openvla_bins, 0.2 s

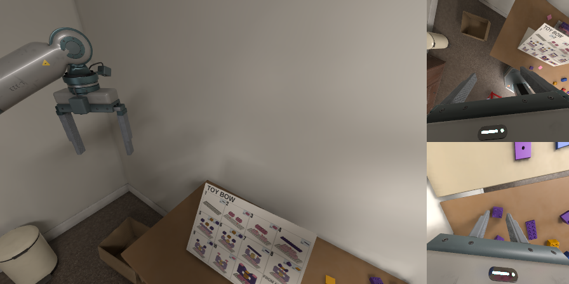R 714 592 491, 0 87 50, -83 28 -48, 48. L -303 20 542, 0 87 50, 100 1 -1, 128. Base. Camera 1568, 0 -87 -50

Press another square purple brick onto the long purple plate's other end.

128 138 133 128 128 128 96 128 128 128 128 128 128 255 128 128 128
